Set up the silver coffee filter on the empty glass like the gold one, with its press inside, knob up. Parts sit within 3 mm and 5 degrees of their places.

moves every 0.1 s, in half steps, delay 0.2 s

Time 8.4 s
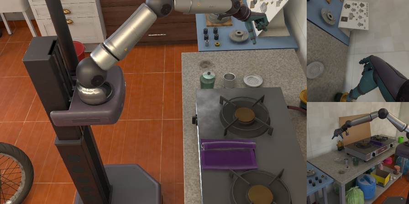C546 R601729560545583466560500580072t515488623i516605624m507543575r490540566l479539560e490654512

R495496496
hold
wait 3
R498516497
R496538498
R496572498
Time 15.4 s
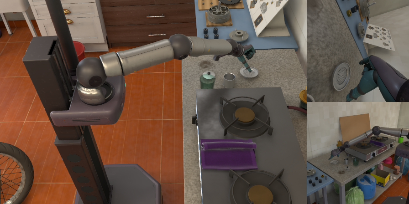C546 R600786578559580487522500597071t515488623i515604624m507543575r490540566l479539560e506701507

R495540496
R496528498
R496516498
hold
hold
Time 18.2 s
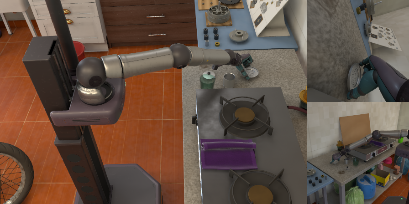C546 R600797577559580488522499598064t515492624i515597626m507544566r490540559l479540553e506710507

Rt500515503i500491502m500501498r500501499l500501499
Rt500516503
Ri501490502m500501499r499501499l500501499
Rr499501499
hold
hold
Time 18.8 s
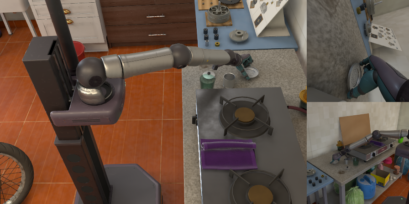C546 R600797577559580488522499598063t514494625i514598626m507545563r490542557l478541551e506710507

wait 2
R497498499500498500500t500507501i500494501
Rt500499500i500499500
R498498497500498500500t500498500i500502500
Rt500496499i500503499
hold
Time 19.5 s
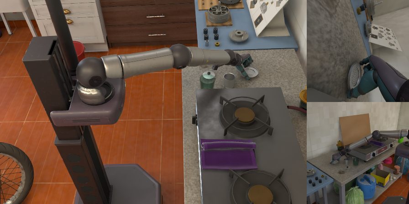C546 R600797577559580488521499598064t514494624i515599626m507545563r490542556l478541551e506711507

hold
Ri500503499
hold
Ri500504499
hold
Ri500502499
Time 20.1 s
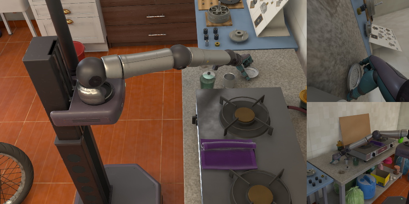C546 R600797577559580488520499598068t514489623i515600625m507545563r490542556l478541551e506711506

Rt500499500i500502500m500499505r500500503l500500503
Ri501502499m500498507r500499504l500499503
Rt501503501i501499501m499499511r500498509l501498508
Rt501510501i500491501
R496496498500498500500t501507502i500495501m500501503l501499504
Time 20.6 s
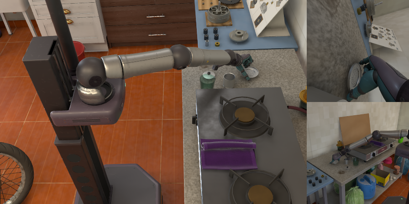C546 R600797577559580488520499598069t514489623i515602625m507543568r490541559l478541554e506711506

Rt500509502i499491502m500500497r500501498l500500499
Ri500492502r500500497l501500497
Rt500509502i500490502m500500497
Rm500500497r500500497l501501498
Rm500500497l501501498
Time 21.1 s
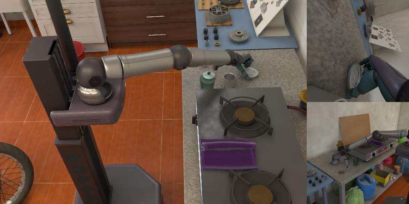C546 R600797577559580489520500598062t515494625i515598626m506543571r490540563l479539557e506711506

Rt500510501m500500497r500500497l500500498
Rm500500497r500501497l500500498
hold
Rt500509502m500500497r500501497l500501498
hold
hold
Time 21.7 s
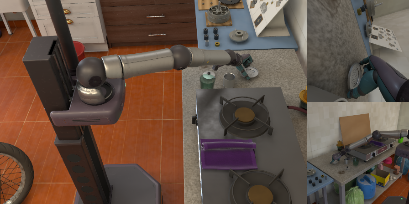C546 R600797577559580489520500598062t515494624i515598626m506543566r490541558l479540553e506711506

Rm500501498r500501499l500501499
hold
hold
R496482498
R491466497
R476440490
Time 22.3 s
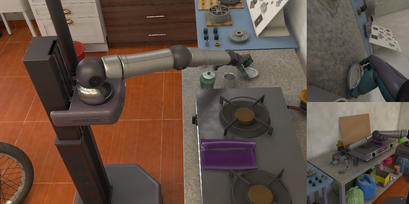C546 R600797577559580489520500598063t514494625i515598626m506544563r490542556l478542551e506711506

R454424478502498499500
R432414464
R417414453500496500500
R405422446
R399430441498496501500
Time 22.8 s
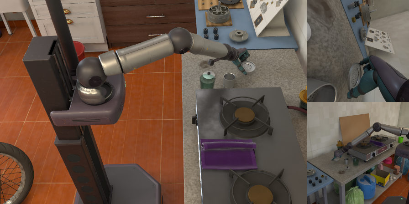C546 R592784574560580490518499598063t515494625i515598626m506544563r490542556l478542551e507690505

R390444439498496501500
R386456440498496501500
R382470440498496501500e445408508
R380478442498494501500e447422507
R384484444
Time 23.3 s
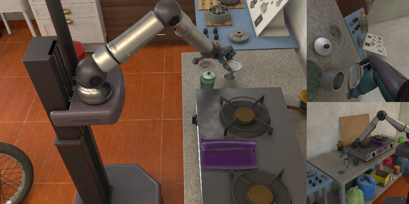C546 R571772562560580491515499599063t515494625i515598626m506544563r490542556l478542551e497660505

R391486446
R403490455
R420492461498498501500
R439494471
R455494477
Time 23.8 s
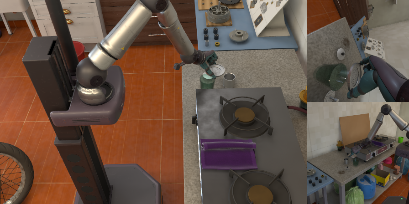C546 R548769551560580492513500599063t515494625i515598626m506544563r490542556l478542551e487646506

R474496486
hold
hold
hold
hold
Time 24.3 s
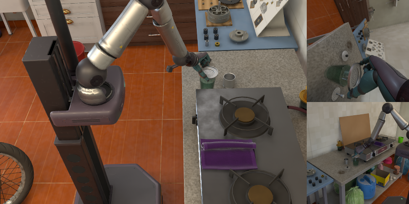C546 R541768548560580492512500599063t515494625i515598626m506544563r490542556l478542551e484642506

Rt499510501i501492501m500501500r500501499
hold
hold
hold
hold
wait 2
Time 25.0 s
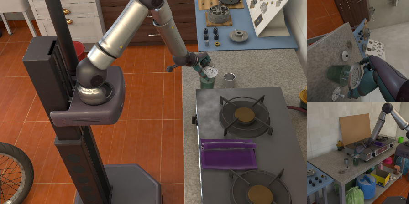C546 R541768548560580492512500599062t514495624i516598625m506545563r490543556l478542551e484642506

Rt501508502i500491502
hold
hold
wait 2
R495512496502500496500
R494528495504500495500
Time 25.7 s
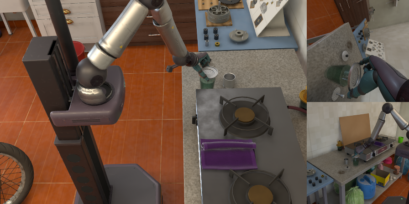C546 R541768548560580492512500599063t514494625i516598626m506545563r490543556l478542551e484642506

R494540495504500495500
R497540495
R496534498
R497526499
R497514499
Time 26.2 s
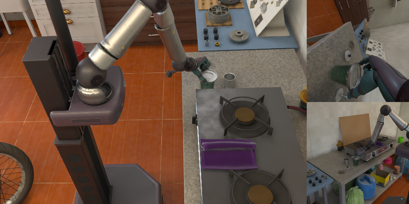C546 R541774547562579494512498599063t514494625i516598626m506545563r490543556l478542551e487647509

hold
hold
hold
hold
hold
Rt502509502i499491502
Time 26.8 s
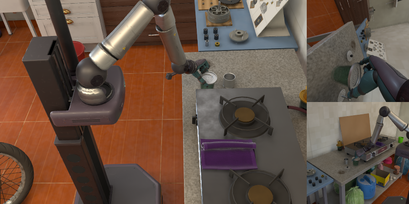C546 R541777547562578494512498599063t514494625i516598626m506545563r490543556l478542551e488650510

hold
Rt502506501i500493501
Rt500501500i501497500
R498500497500498500500t499498500i501501500
Rt499497499i501503499
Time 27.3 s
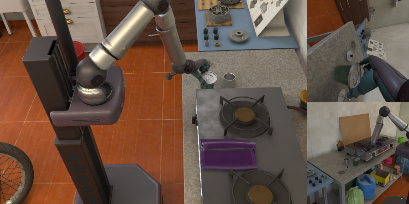C546 R541777547562578494512498599063t515494625i515598626m506545563r490543556l478542551e488650510

R499498498t500495499i501505499m500500501r500500501
R498498501i500504499m500499505r500499502l500500503
R499496503t501497499i500506498m500499506r500498506l500499504
R499484503i499503499m500500506r500499504l501497504
R504468502m500500506r500497504l501498505
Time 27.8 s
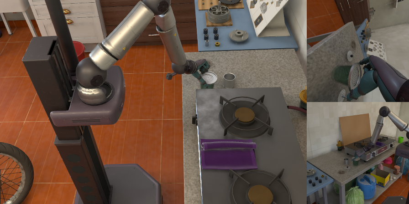C546 R541777547562579494512498599070t514489623i516603625m506545564r490543557l478542552e488650510

R522456507501496502500m500499505r500498504l500500503
R545454513501492504500m500499504l500500503
R568470519500482510500
R577492520497474514500r500501501e569538375
R568506514497474514500r500501501l501500501e580558358
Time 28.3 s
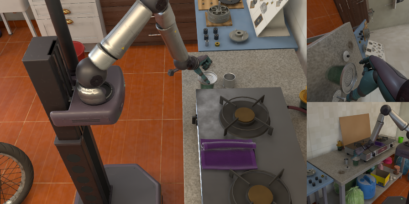C546 R544771549561579496510498600072t515488623i515606624m506544573r490539564l478540558e487646506

R552508508498478511500r500501501e574572357
R528514510500482510500r500501501e570600343
R532506507501488504500e563634323
R541500503501492502500e550666322
R553492500500492500500e534690341
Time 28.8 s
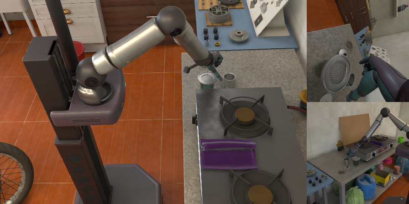C546 R556773554552585504492501600072t515488623i515606624m506544574r490540565l479539560e504662474

R562498501501488504500e521700386
R559508508501482509500e510674444
R547516512
R531518510
R515512507
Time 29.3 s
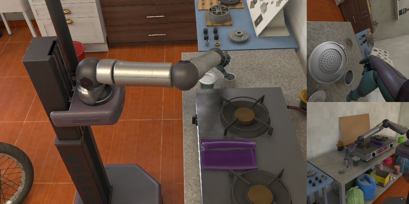C546 R567775555549587507484501599072t515488623i515606624m506544574r490540566l479539560e509697453

R507504503
hold
hold
hold
hold
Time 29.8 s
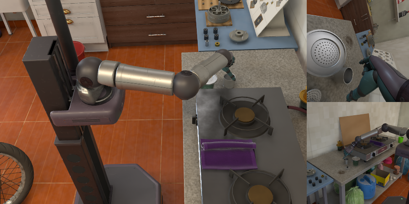C546 R570777556548587509482500598072t515488623i515606624m506544574r490540566l479539560e509701454

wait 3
R497514499t500511502i500491502
R497532499i500488502
R497548499i500492501
R497552499t500505500i500496500
R496546498t500502500i500498500
R496534498500498500500t500507501i500493501m500500498r500500498l500500498
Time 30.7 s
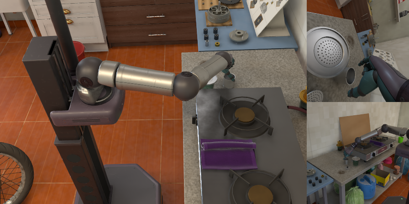C546 R570781557548587509481500598056t515498625i515595626m506544574r490540566l479539560e510704455

Rt500501500i500498500m500500501r499500500l500499500
R499506498t500505500i500495500m500500499r500500499l500500499
Rt500499500i500501500m500500501r500500501l500500501
Rt500498500i500502500r500500501
Rm500500501
